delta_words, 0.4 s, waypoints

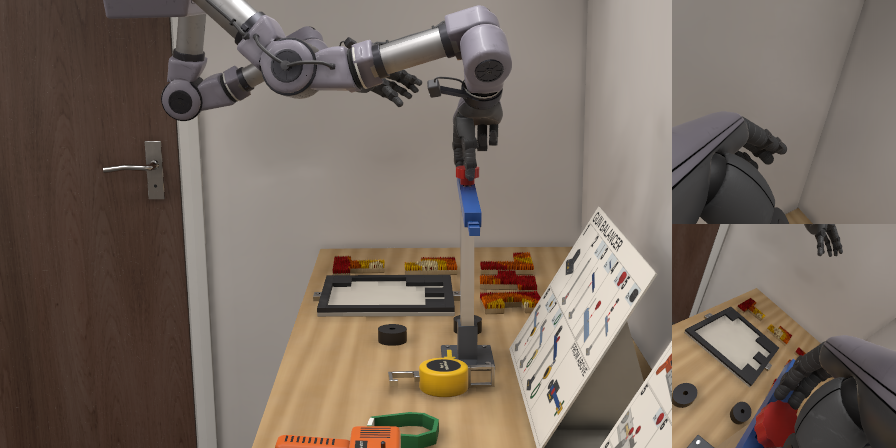R 213 308 1702, 0 100 1, -2 -1 100, 45, tips 14 17 124, 23 77 126, 5 76 125, -11 40 66, -27 37 59. L 149 236 2259, 79 58 -19, -38 22 -90, 96, tips 15 12 123, 26 -105 124, 5 -106 125, -16 -106 122, -40 -102 103. Base. Camera 650, -1 23 97, 100 3 0

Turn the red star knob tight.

R right 0 cw 8 close 24t501507500i499492500m500493500r500500500l500500500 L right 0
